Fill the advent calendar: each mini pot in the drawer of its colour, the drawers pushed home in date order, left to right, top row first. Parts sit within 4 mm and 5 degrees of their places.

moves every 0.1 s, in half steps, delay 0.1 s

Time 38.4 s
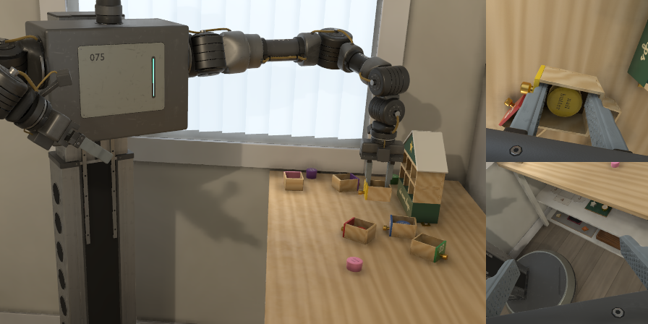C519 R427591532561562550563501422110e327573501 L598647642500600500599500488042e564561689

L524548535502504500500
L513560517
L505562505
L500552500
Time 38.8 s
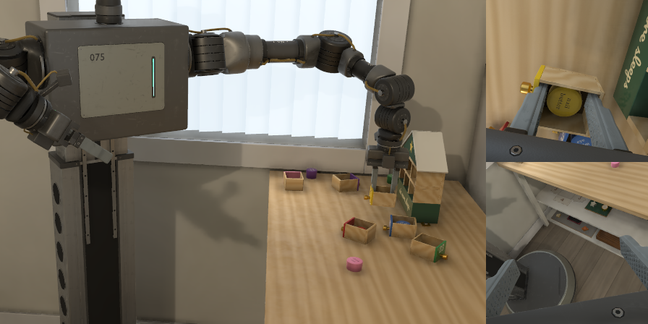C519 R427591532561562550563501422110e327573501 L603658648500600501599501485042e565563687

L498540500
L498528500
L500518500
L500508500
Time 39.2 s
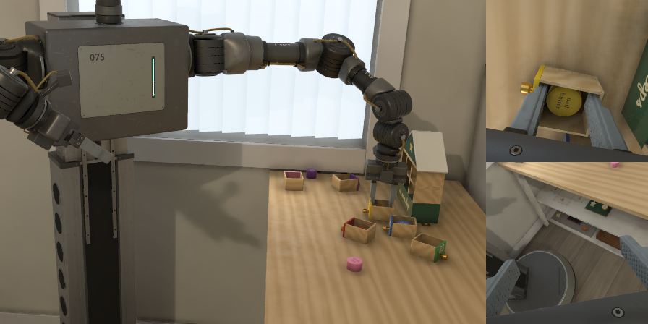C519 R427591532561562550563501422110e327573501 L603666648500600500599500485041e566565685

L500506500
hold
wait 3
L500506500500500500492
hold
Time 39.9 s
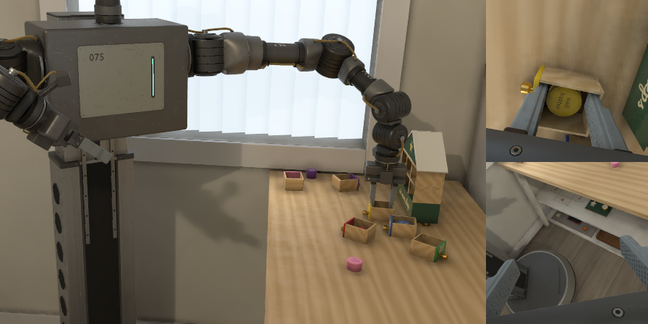C519 R427592532561562550563501423110e327573501 L603666648501600500599500485042e566565685

hold
hold
hold
L500488500
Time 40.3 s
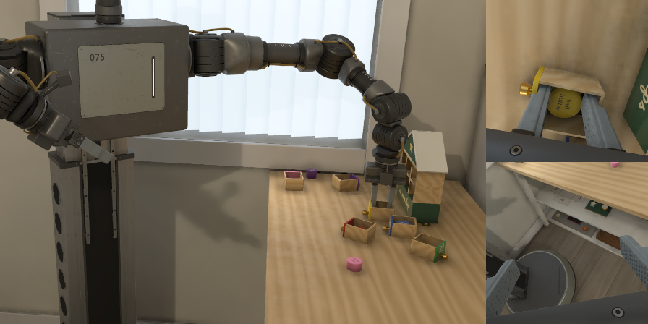C519 R427592532561562550563501422110e327573501 L603667648500600500599500485034e566565685

L500470500500502500500
L491444503500514500500
L476422508500532500500
L461432515500554500500
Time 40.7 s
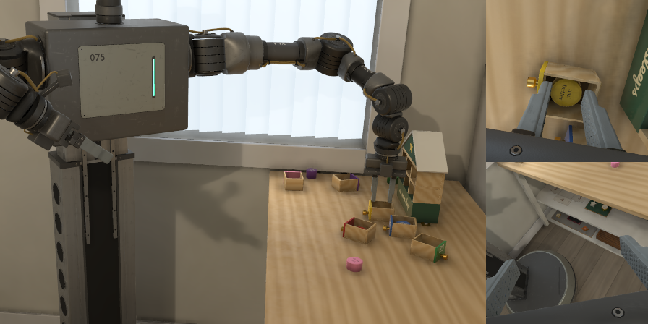C519 R428592531560562550563501423110e327573501 L601656649500600500597500475034e564563691

L448466519500572500500
L444488520502582502500
L441496522502584502500
L442496520500584500500
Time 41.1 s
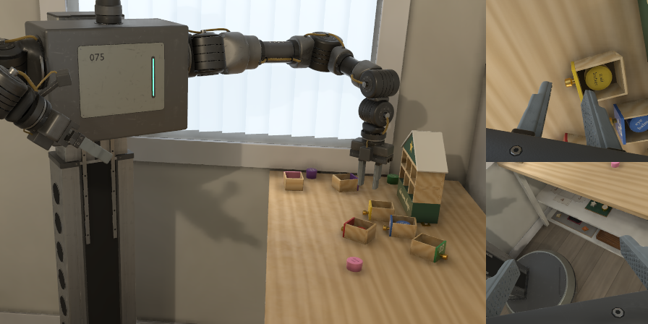C519 R427592532560562550563501423110e327573501 L590651653500600500568500427034e559565701

L439494522500584500500
L441492522500584502500
L441494522500584502500e477500539
Re500498498 L442496520500584500500e478488535
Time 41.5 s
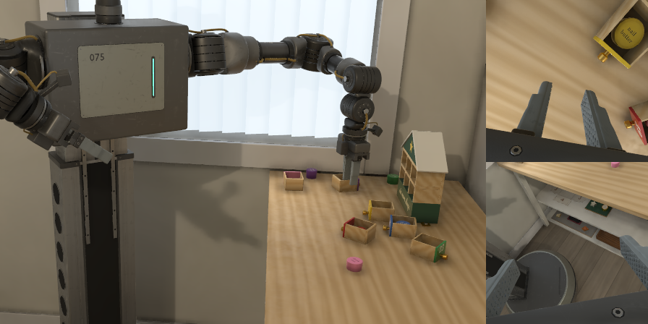C519 R427591532561562550563501423110e327573501 L577650657500600500514500401034e553566710

L441496522500584500500e480478533
Re498500502 L441494522502584502500e479472529
Re498500502 L442492520500584502500e479464525
L442494520500582500500e480460521
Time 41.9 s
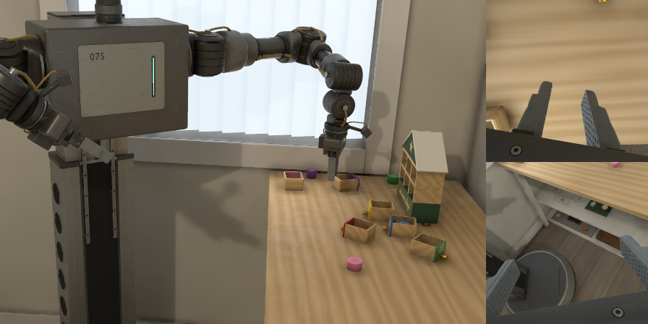C519 R427592532561562550563501422110e327572501 L565649662500600500455500411034e549560716

L446494519500578500500e483460517
L456496517500562500500
L470498511500542502500
L485500505500524502500
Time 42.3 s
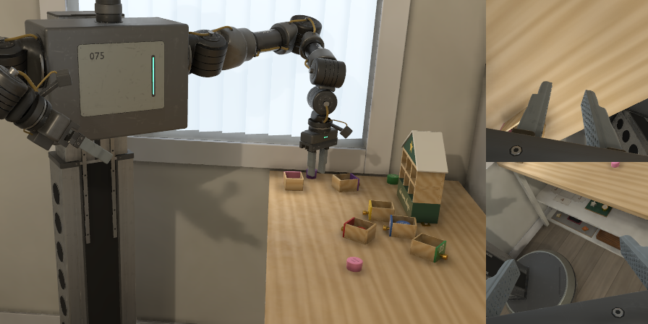C519 R427592532560562550563501423110e327572501 L556648665501600500422501438034e546555719

L495500503
hold
hold
hold
B504500503
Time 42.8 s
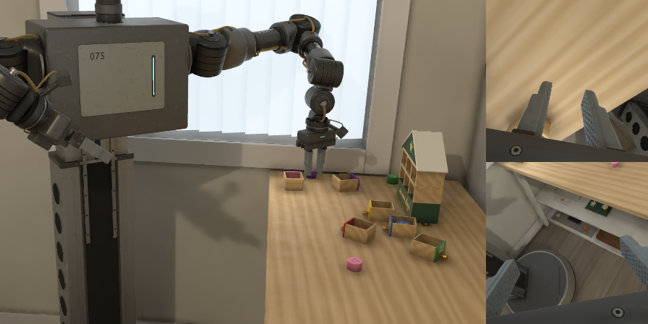C519 R427592532561562550563501422110e327572501 L555648666500600500418500443034e545554720

B513500509
B525500518
L503502494 B536501527
R507504493 B545501534
